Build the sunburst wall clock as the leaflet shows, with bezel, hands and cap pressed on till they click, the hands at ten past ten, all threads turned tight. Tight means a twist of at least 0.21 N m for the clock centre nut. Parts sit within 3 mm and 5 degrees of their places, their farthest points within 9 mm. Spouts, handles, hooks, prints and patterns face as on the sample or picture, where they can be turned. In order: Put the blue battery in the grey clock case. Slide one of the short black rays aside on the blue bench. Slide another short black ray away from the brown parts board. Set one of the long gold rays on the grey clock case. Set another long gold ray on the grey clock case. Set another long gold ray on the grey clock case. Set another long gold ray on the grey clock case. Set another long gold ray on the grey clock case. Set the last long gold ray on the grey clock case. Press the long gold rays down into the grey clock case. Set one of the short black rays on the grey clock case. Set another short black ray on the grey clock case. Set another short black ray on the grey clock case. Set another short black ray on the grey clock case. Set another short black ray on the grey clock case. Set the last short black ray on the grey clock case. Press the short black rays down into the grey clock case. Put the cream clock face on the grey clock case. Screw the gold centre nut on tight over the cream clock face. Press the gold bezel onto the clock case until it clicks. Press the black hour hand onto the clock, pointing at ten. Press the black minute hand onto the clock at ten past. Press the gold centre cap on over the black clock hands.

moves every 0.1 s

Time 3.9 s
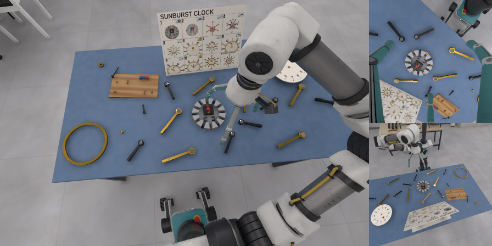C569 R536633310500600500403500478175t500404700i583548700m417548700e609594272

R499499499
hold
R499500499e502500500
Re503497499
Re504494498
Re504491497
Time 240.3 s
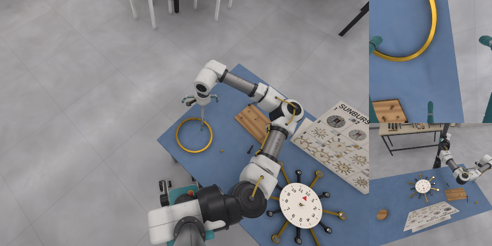C569 R522724356502600500498500600175t500385687i600558687m401557687e602661323

R527499515500506500500t500513509i489493509m511494509
R536498520500507500500t500513508i489494508m511494508
R542498523500509500500t500513505i489494506m512493505
R545498525501509500500t500513502i489494503m512493502
R546499526501510500500t500512500i490494501m510494500
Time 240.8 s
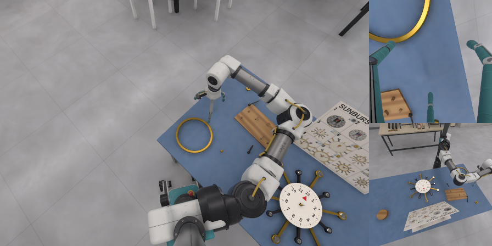C569 R536724365502600499509501600171t500409700i581547700m421546700e609660318

R546499526501509500500t500511500i490494500m510494500
R546499526500510500500t500511500i490494500m511494500
R546499525500510500500t500511500i490494500m511494500
R546498525501510500500t500511500i490494500m510494500
R546498525501510500500t500511500i490494500m511494500
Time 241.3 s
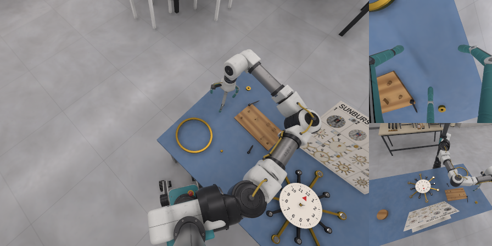C569 R554724375501600499522501598137t500426700i566538700m436537699e615660312

R546498526501510500500t500511500i490494500m511494500
R546498526501509500500t500511500i490494500m511494500
R546498526501509500500t500511500i490494500m511494500
R546498526501509499500t500511500i490494500m511494500e501496499
R546498526501510499500t500511500i490494500m510494500
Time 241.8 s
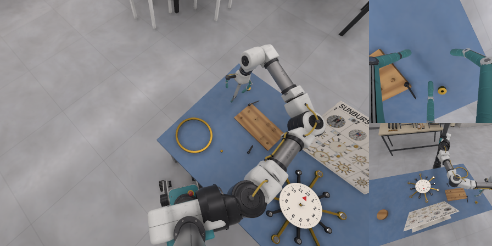C569 R575724388500600500536500593096t500446700i549528700m455526699e617659310

R546498526501510499500t500512500i490494500m510494500
R545498525501510500500t500512500i490494500m510494500
R542498523501509500500t500512500i490494500m510494500
R537499521501508500500t500512500i489494500m510494500
R528501516500506500500t500511500i489494500m504497500
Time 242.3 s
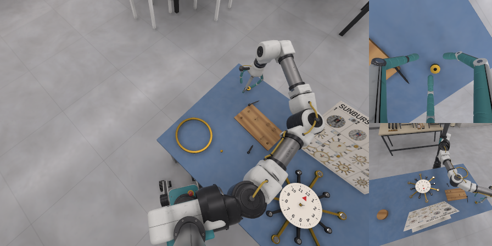C569 R593724398500600500549500587059t500465700i533519700m470517699e615658312

R520503510500504499500t500506500i495498500m504497500
R510503504t500503500i495497500m503498500
R504501501501501499500t500506498i494496498m508496498
Rt500501500i498499500m502499500
Rt500499500
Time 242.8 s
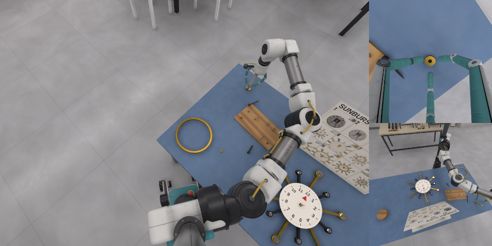C569 R599725401500600500552500585039t500475699i523513699m478513698e614658313

Ri502501501
hold
hold
hold
R498498498
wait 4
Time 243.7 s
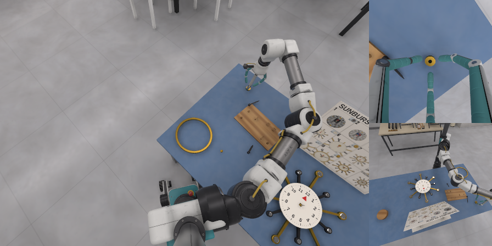C569 R598725401500600500552500585043t500472699i525514700m476514699e614658313

R501505498
R503512497500499500500
R503517497
R502517498
R500514498
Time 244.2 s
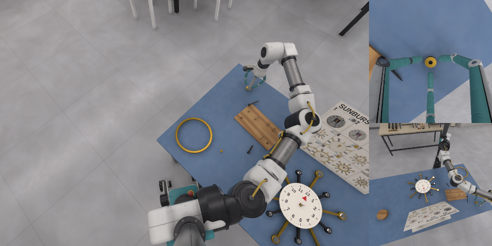C569 R599730401500600500551500586043t500472699i525514700m476514699e614660312

R500510498
hold
hold
hold
Rt500503500i497499500m502499500
R499499499t500505500i496498500m504498500
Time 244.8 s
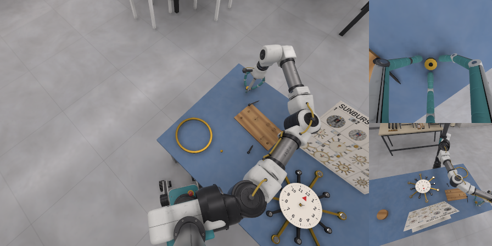C569 R600733401500600500551500586043t500472699i524514699m476514699e615661312

Rt500505500i496498500
Rt500505500i496498500m504498500
Rt500505500i496498500m504498500
Rt500505500i496498500m504498500
Rt500505500i496498500m504497500
